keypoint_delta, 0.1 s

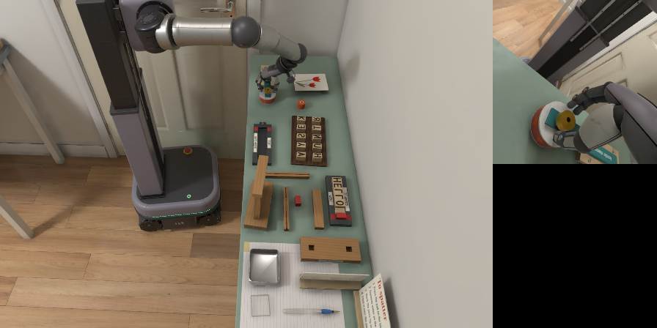R 82 1023 1173, 0 100 0, -97 0 26, 37, tips 12 15 104, 20 64 105, 5 64 105, -8 34 55. Base. Camera 1075, 0 79 62, 100 0 0

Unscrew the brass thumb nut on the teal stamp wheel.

R500500500484500468515500533t500500500i500501500m500500500r500500501 B500500500
